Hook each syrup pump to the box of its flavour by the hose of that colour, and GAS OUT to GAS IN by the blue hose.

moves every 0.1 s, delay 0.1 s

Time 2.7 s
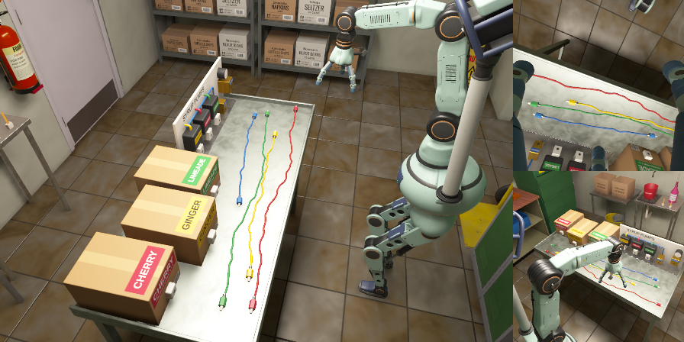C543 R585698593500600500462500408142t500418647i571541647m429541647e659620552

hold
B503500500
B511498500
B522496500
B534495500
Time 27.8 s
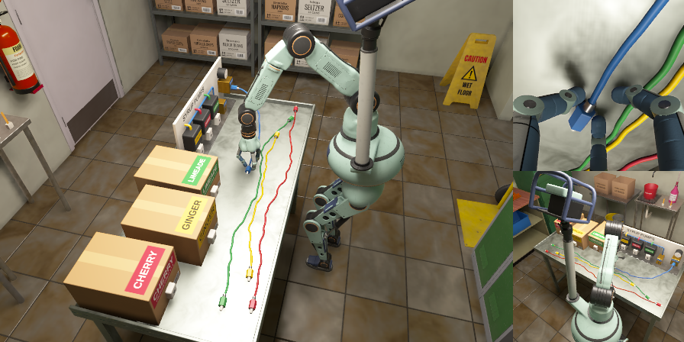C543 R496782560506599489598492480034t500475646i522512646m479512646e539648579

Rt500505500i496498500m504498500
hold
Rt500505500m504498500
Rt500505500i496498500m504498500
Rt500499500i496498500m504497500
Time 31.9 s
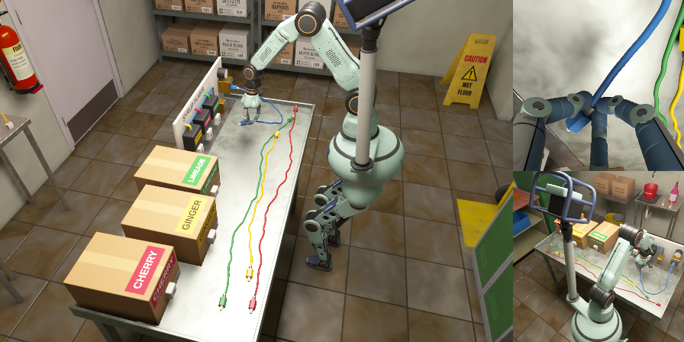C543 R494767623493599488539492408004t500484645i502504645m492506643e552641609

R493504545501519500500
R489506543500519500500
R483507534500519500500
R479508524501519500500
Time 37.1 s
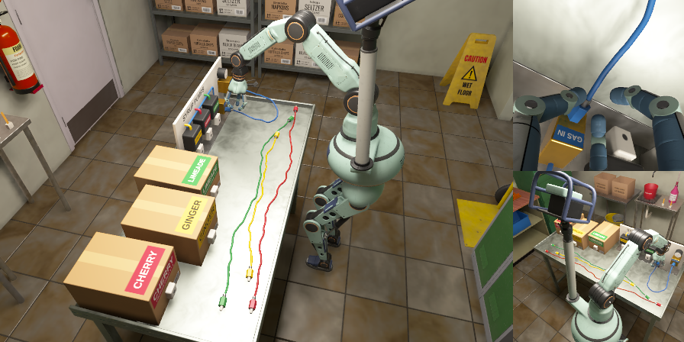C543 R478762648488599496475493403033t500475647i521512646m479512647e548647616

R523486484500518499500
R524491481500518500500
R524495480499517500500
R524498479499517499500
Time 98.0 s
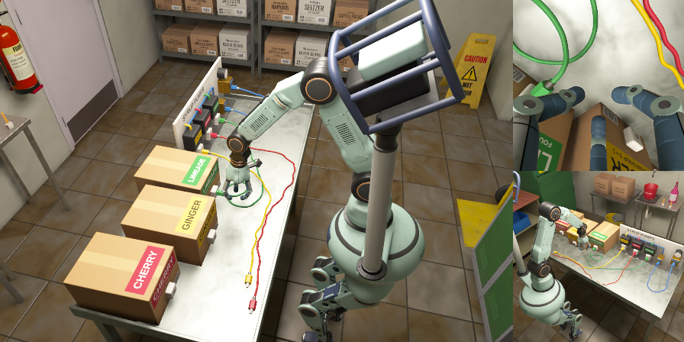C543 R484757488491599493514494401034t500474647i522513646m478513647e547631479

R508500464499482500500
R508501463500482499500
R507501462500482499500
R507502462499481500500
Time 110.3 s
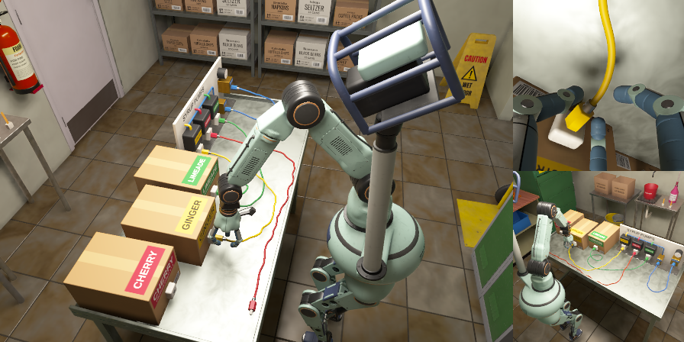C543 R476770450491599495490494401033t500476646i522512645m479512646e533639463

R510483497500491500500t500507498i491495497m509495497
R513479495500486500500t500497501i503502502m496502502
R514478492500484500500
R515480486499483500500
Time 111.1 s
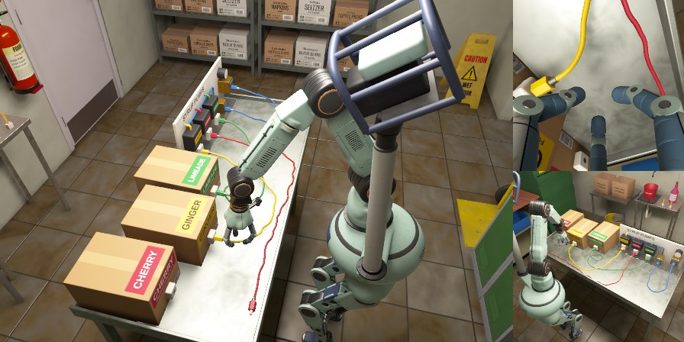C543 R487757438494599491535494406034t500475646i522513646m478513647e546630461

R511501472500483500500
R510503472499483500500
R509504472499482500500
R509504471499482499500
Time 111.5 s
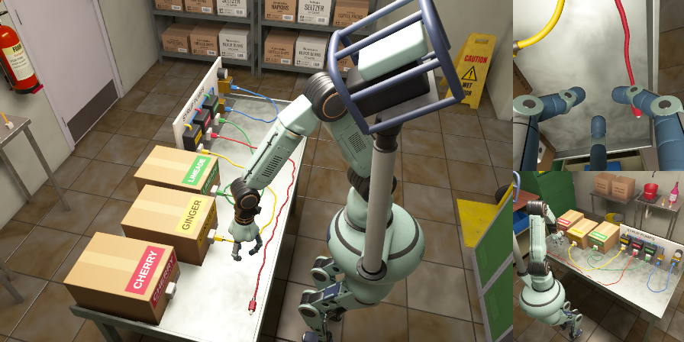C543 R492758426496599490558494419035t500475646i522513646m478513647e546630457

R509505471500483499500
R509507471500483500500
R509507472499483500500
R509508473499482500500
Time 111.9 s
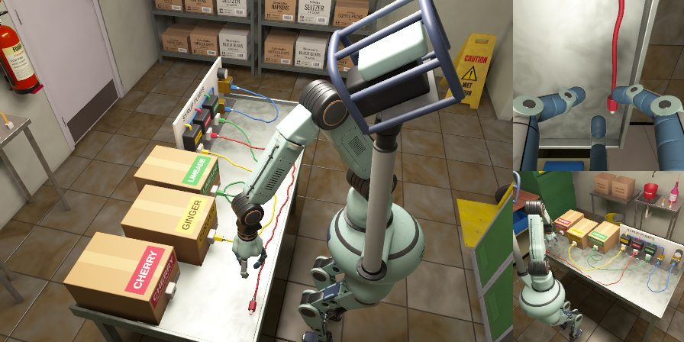C543 R496760413500599489577493437035t500475646i522513646m478513647e544633451

R509511474499482500500
R507516477499483500500
R506520481499483500500
R504523488499482500500
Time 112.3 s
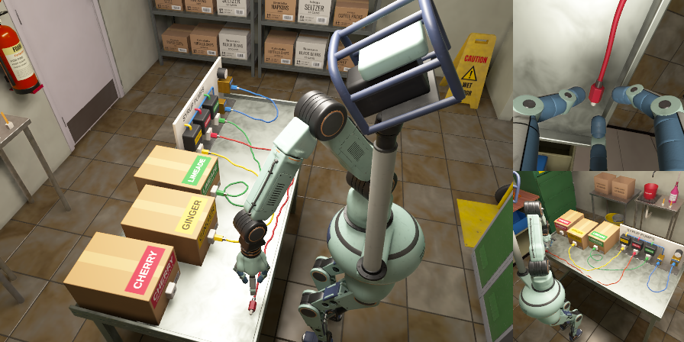C543 R499767403503599489591493460035t500475646i522513646m478513647e540637443

R501522496500483500500
R500518499500486500500
R500512500499490500500
R500506500
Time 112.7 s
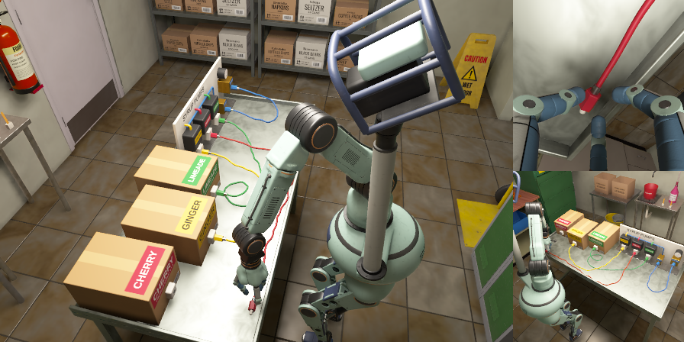C543 R500775402506599489598492480035t500475646i522513646m478513647e535642440

R500502501500499500500
hold
hold
R501503505502500496500t500498500i502501500m498501500
R502507510504501492500
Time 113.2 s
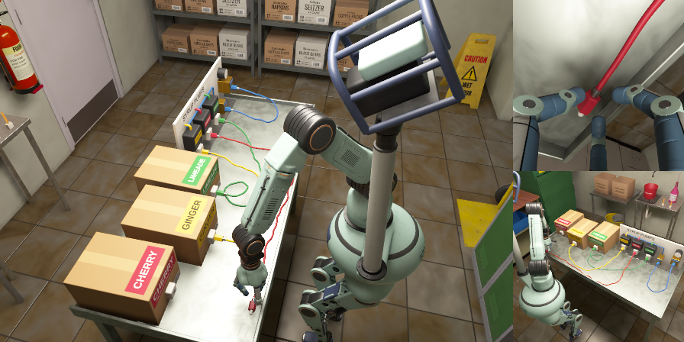C543 R500775402506599489598492481035t500475646i522513646m478513647e534643440

R502509512505501491500i501501500
R502509511505501492500
R501508507504501495500
R500507502
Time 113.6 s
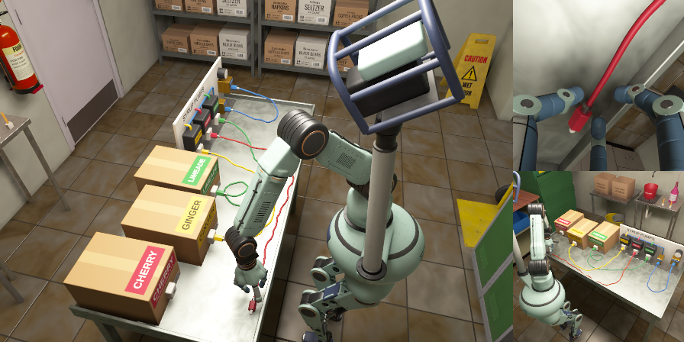C543 R501779407518598496596481479038t500473646i523514646m476514647e530647439

R498505501500501500500
R496503501500502500500
R493501502500503500500
R490500502500503500500
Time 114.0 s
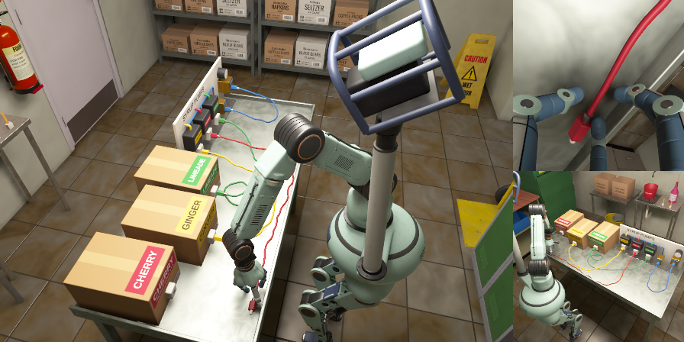C543 R500781408519598496595481477038t500473646i523514646m476514647e528649439

R490500502500503500500
R493500501499502501500i500499500m501499499
R497497495498500504500t500504499i495497498m506496498
R502494490496497508500t500509497i488493495m512493495
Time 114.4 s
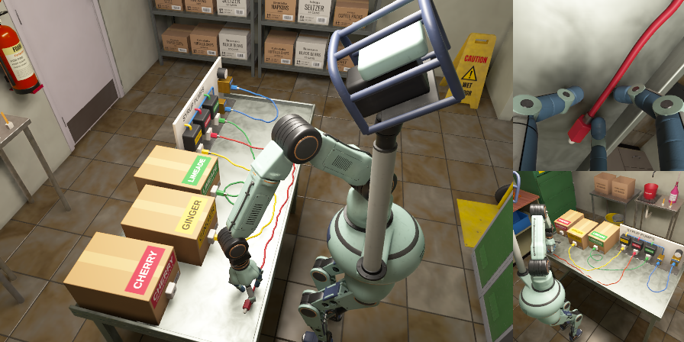C543 R496781408518598495595482474038t500473646i523513646m477513646e528649440

R504493488495496510500t500514495i482490492m518490492
R504493489495496510500t500497501i503502502m496503502
R502496493497497506500
hold
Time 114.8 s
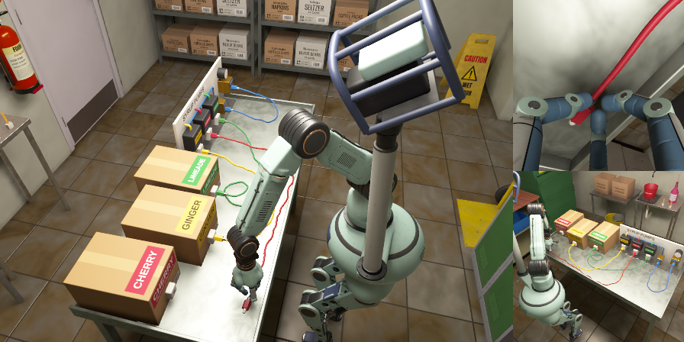C543 R497778403505599489598493480020t500480644i514508644m486508644e533644440

hold
hold
R501501500500503500500
R502502500500505500500
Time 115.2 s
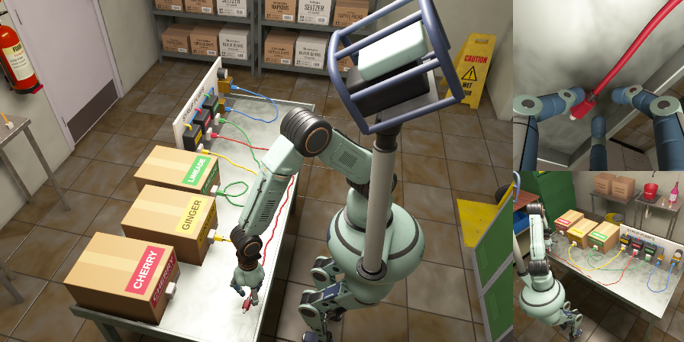C543 R497778403504599489598494480035t500474646i521512646m478513647e533644440

R501506500500504500500
R500510500
R500510500
R500506500
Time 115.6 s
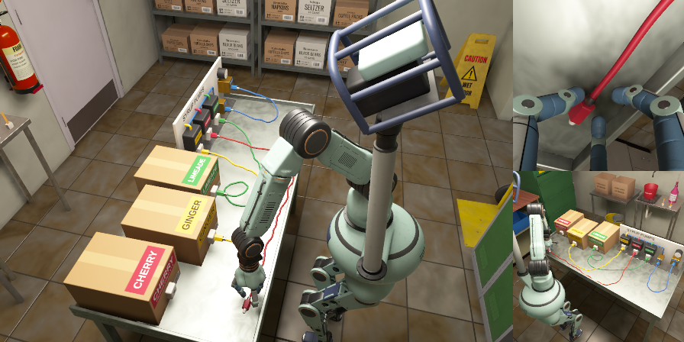C543 R498781403504599489597493475035t500474646i521512646m478513647e531646439

hold
R500501500
Rt500504500i496498500m504497500
R500500500
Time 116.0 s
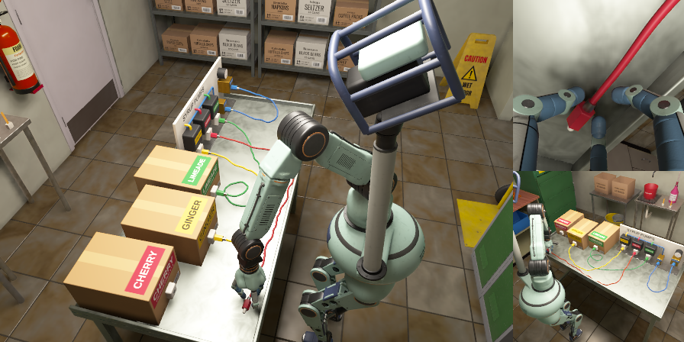C543 R498782403504599488597494475033t500475646i521512646m479512647e531646439

Rt500504500i496498500m504497500
Rt500504500i496497500m505498500
Rt500504500i496497500m505498500
Rt500504500i496497500m505497500
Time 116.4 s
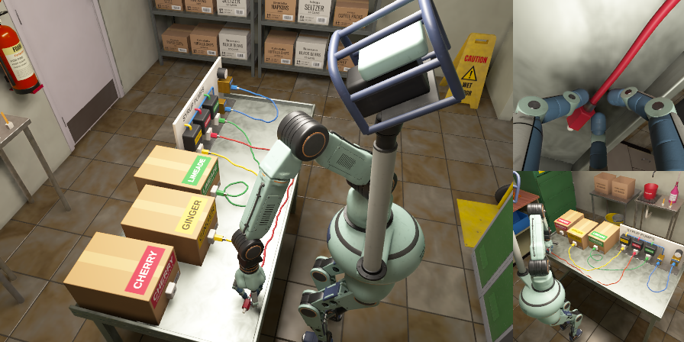C543 R498782403504599488597494475022t500480646i516509647m483510647e531646439

Rt500498500i496498500m500500499
Rt500498500i496498500
Ri495498500
Ri495498500
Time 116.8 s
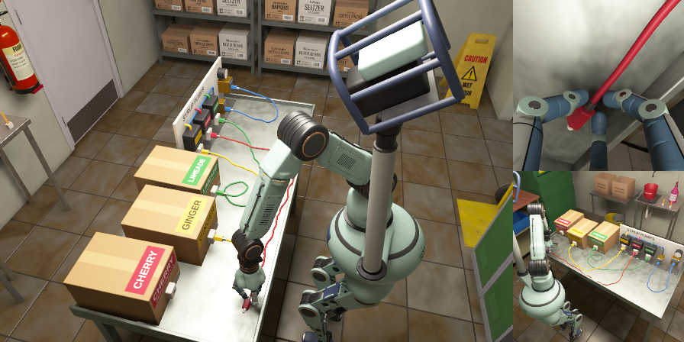C543 R498782403504599488597494475020t500479647i511506647m483510646e531646439

Ri495497500
Ri495497500
Ri495497499
Ri494496499m499500500
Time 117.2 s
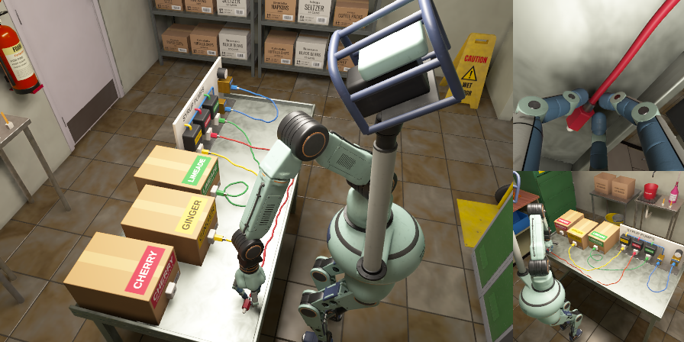C543 R498782403504599489597494475017t500479647i507504648m483510646e531646439

Ri494496499
Ri496497499
Rt500512495i485491489m514492493
Rt500524488i473484475m527484482
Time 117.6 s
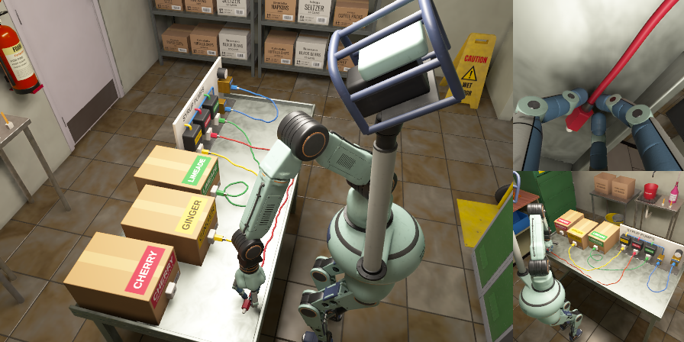C543 R498782403504599489597494475011t500479646i502502647m486508645e531646439

Rt500530482i467480464m533481473
Rt500523487i473483474m522488484
Rt500519490i476485479m517491489
hold
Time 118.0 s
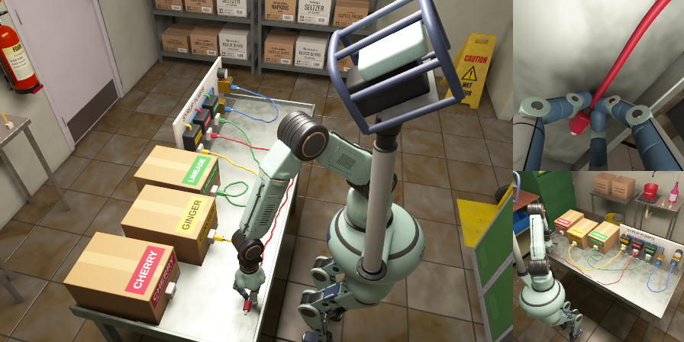C543 R498782403504599489597494475003t500483645i501502646m492504642e531646439

hold
R500496500i476485478m517490488
R500491500500501500500
R500485500500505500500
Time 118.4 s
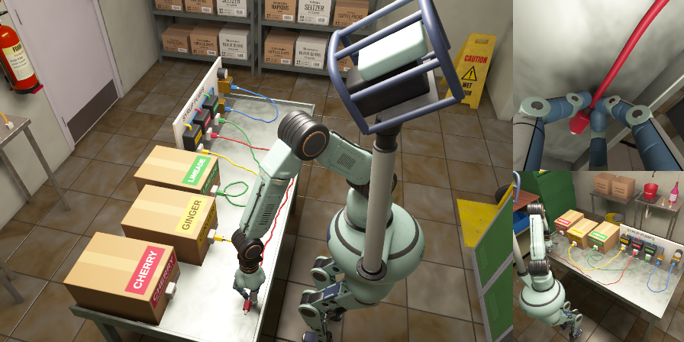C543 R498780403504599488597494475003t500483645i501502646m492504642e532645439

R500481500500509500500
R499479500500514500500
R497478499500517500500
R494479498500518500500
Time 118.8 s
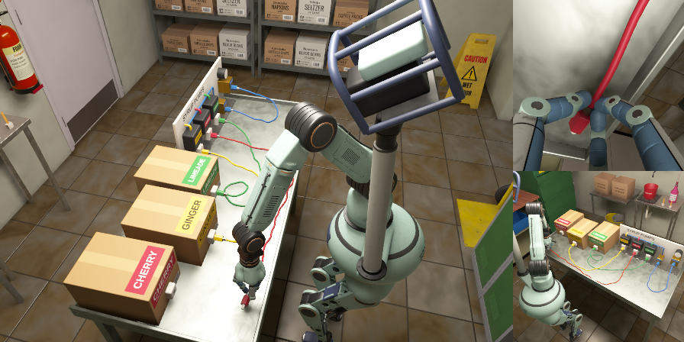C543 R497772403501599488590494457003t500483645i501502646m492504642e537640442

R490481497500519500500
R484487495500518500500
R480493493500518500500
R479497493500518500500
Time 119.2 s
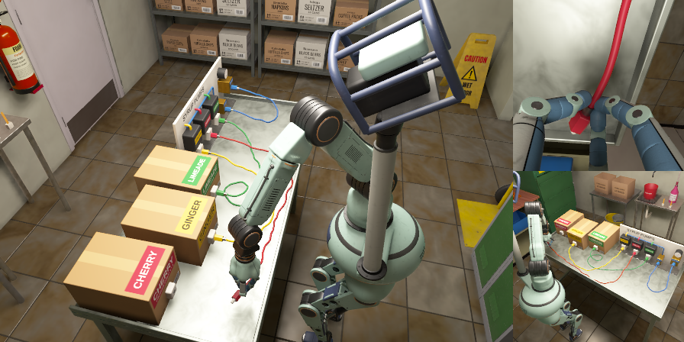C543 R490766401497599488574494433003t500483645i501502646m492504642e538639443

R478499493500519500500
R478501493500519501500
R478503493500518501500
R479504493500518501500
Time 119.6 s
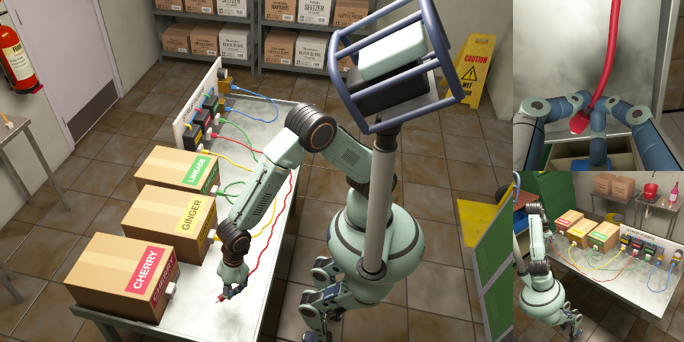C543 R481766398494599490553494415003t500483645i501502646m492504642e534642440

R479504494500519500500
R478503495500518500500
R478504495500518501500
R478505496500519501500
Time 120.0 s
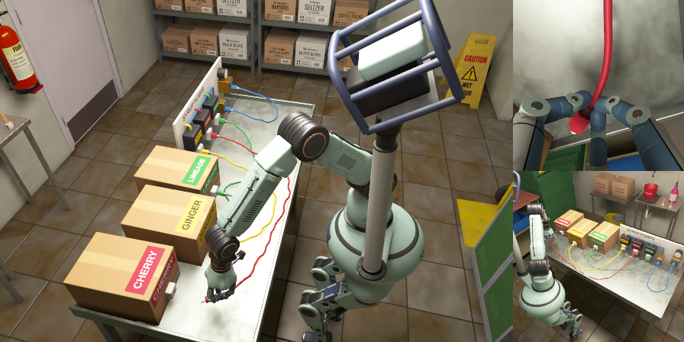C543 R471768395491599492527495404003t500483645i501502646m492504642e530648437

R478505497500519501500
R478505500500518501500
R478505501500518501500
R480505502500518501500
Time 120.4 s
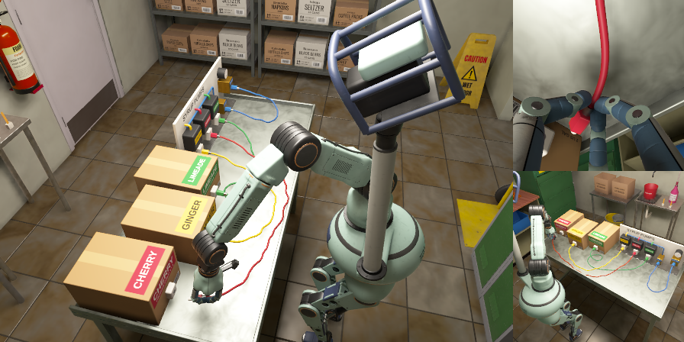C543 R461770395488599495500495400003t500483645i501502646m492504642e525654435

R484505503500518500500
R488504503499515500500
R491503502500510501500
R495501501500505501500
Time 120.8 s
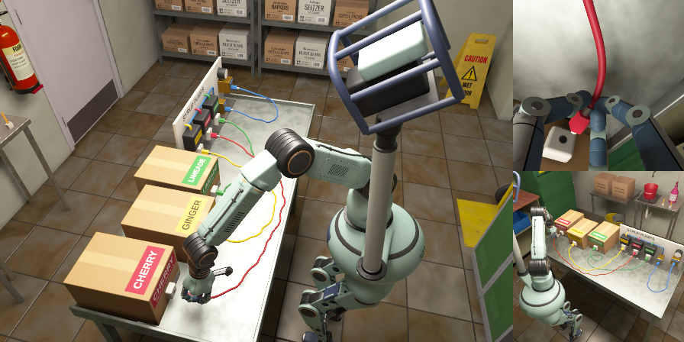C543 R456772396487599498478495403003t500483645i501502646m492504642e522658434

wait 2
R500500500500500500500
hold
R497500501500501501500
R493500502
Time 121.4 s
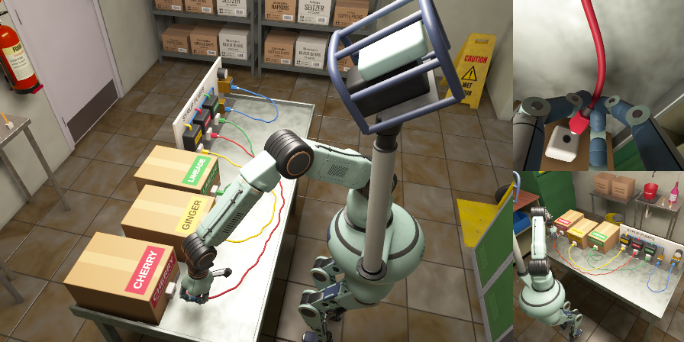C543 R455772396487599498476494403003t500483645i501502646m492504642e522658434

R492500503501501501500
R492500502501501501500
R492500501
R492500502
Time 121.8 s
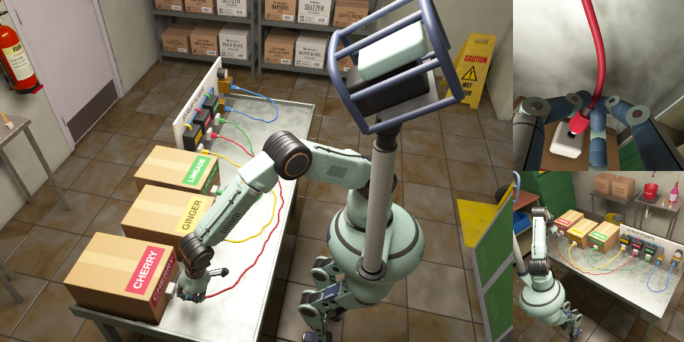C543 R451772397485599499475495403003t500483645i501502646m492504642e521660434

R493500502
R492500502
R490500502t500522488i473483474m520489485
R488500503t500525486i470482470m523487482
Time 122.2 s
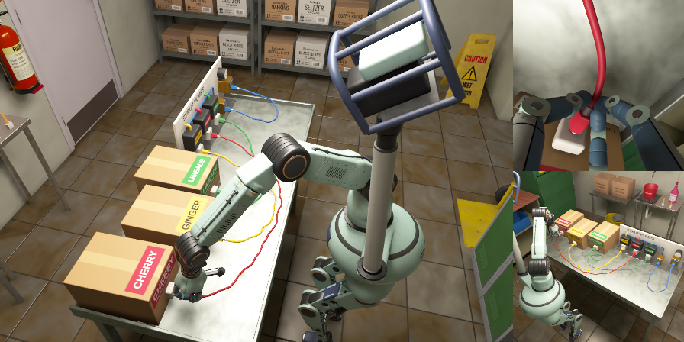C543 R449772398485599499475495403003t500483645i501502646m492504642e520661435

R489500503t500527483i468480465m525485478
R488499503
hold
Ri468480466
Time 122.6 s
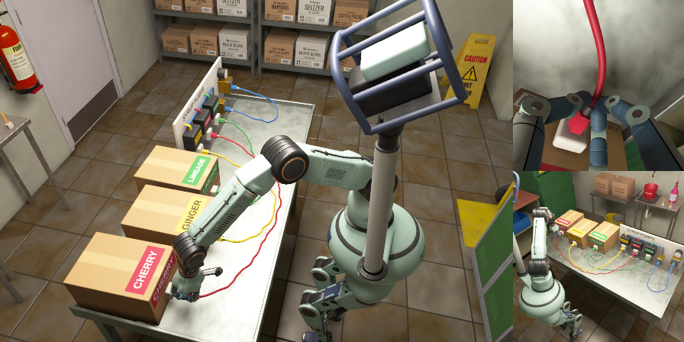C543 R447772398486599499474495403002t500483645i501502646m493504642e519663435

hold
hold
R496501501
R500501500
R501501500
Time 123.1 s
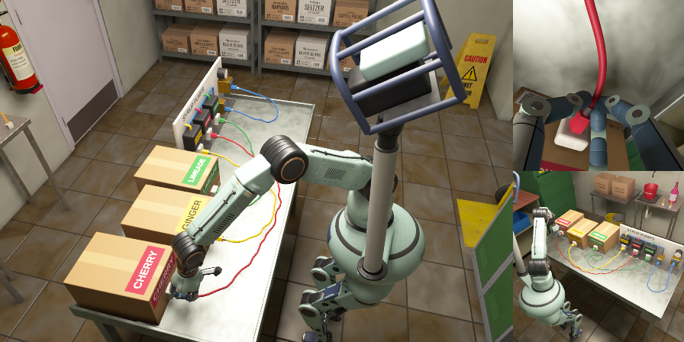C543 R447772398485599499474495403002t500483645i501502646m493504642e519662435

R501501500m525486479
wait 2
R501500500
R502500500
hold
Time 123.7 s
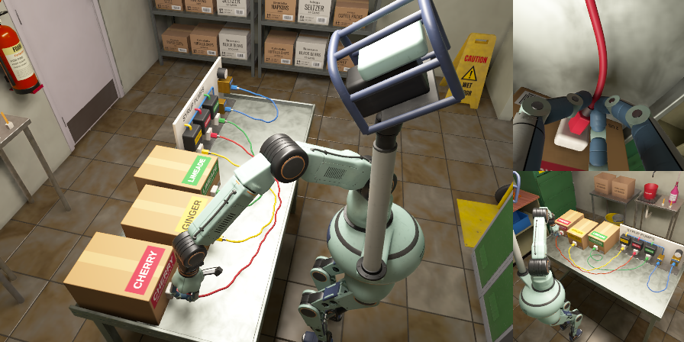C543 R448772398485599499475495403002t500483645i501502646m493504642e519661435

hold
R500501500t500524486i472483471m522487482
R499501500t500511494i490493488m508495494
R499500500t500495500i513507499m491506503
Rt500489502i522511501m484509505
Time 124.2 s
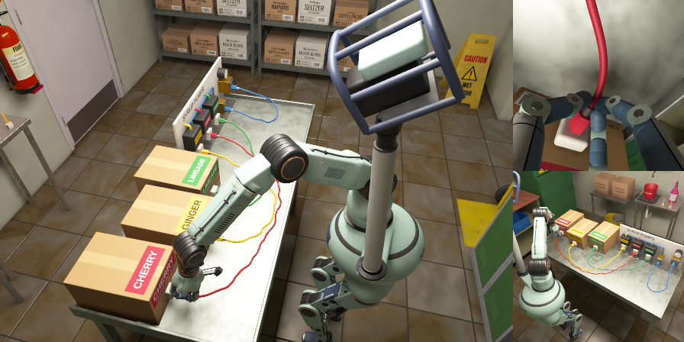C543 R447772398485599499475495403006t500483644i503504644m491506642e519662435

Rt500488502i525511502
Rt500493502i515507502m486506504
Rt500498500i505503501m490504502
Rt500501500m497501501
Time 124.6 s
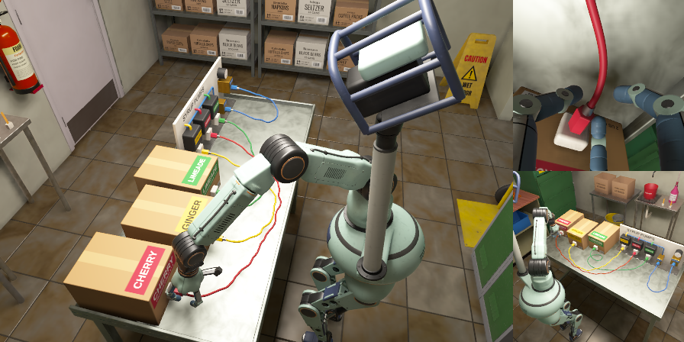C543 R447772398485599499475495403041t500472647i525514646m475514647e519662435

Ri499500500m501500500
hold
R501499500
R502495500m501499500
R505490499
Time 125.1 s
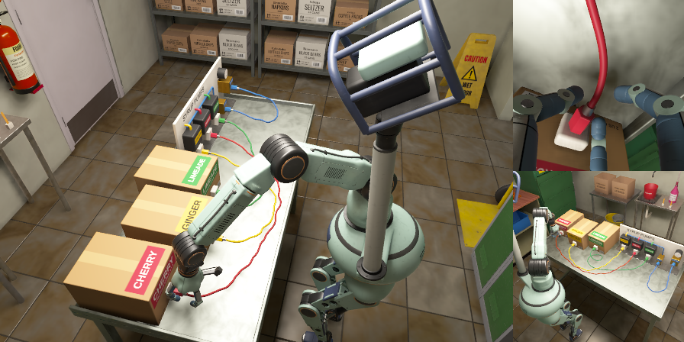C543 R448771398485599499475495403039t500473647i524514646m476514647e520661435

R509483498
R513476497
R518471496
R522467495
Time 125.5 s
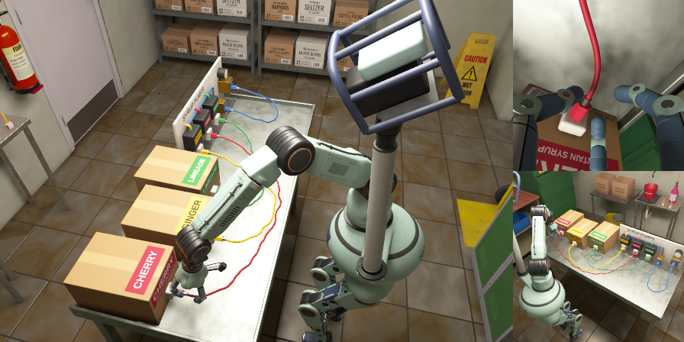C543 R453761397485599499475495403039t500473647i524514646m477514647e525653436

R524467494
R526468494
R524472494
R521476495
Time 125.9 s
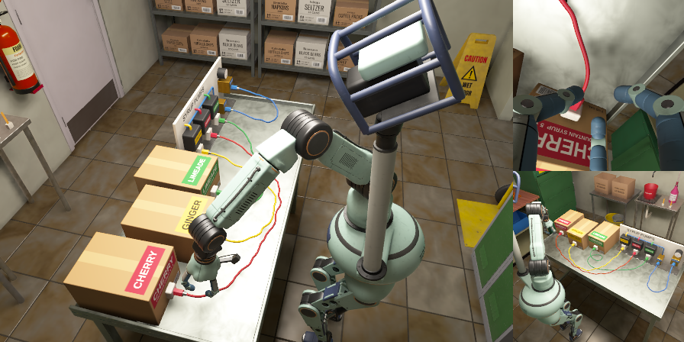C543 R464748394484599499475495403039t500473647i524514646m477513647e535642439

R516483496
R511488497
R505494498
R501498500
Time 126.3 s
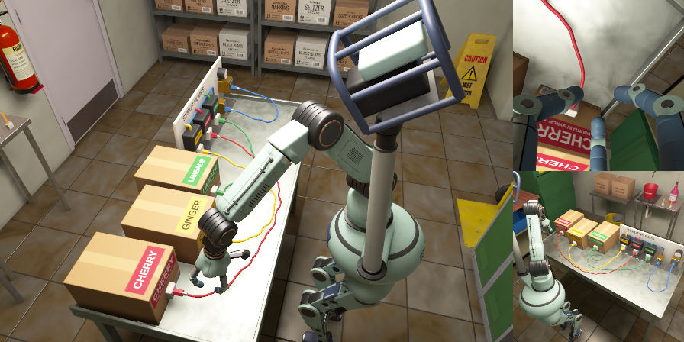C543 R469742393485599499475495403039t500473647i524514646m477513647e539639440

hold
hold
hold
hold
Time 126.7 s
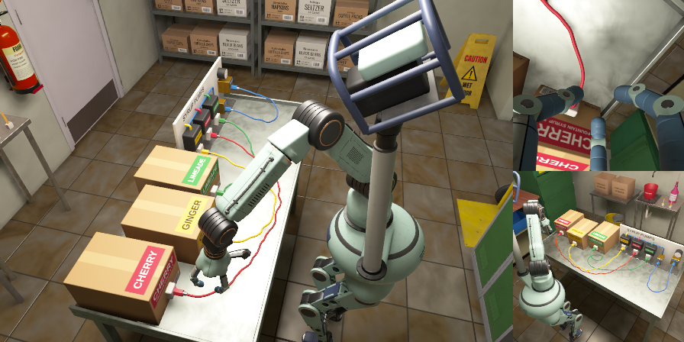C543 R469742393485599499475495403039t500473647i524514646m477513647e539639440

hold
hold
hold
hold
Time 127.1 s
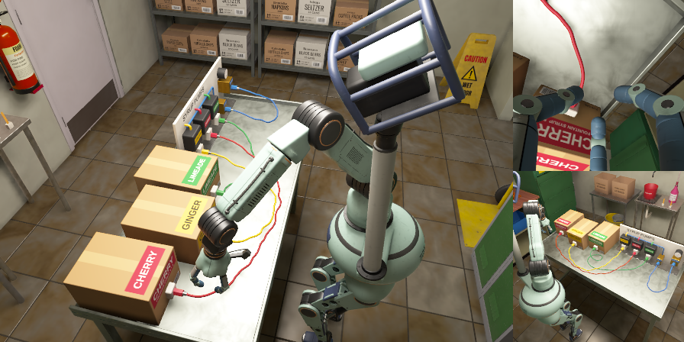C543 R469742393485599499475495403039t500473647i524514646m477513647e539639440

hold
hold
hold
hold
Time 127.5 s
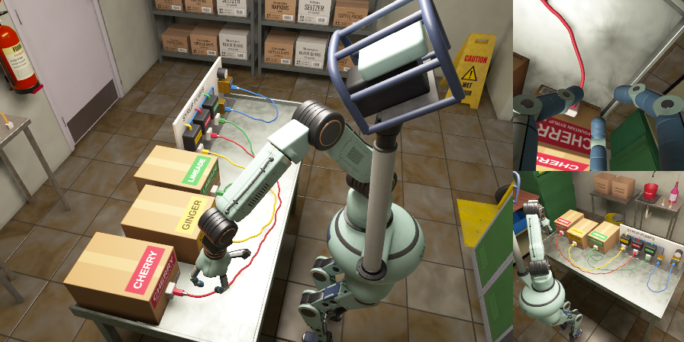C543 R469742393485599499475495403039t500473647i524514646m477513647e539639440

done
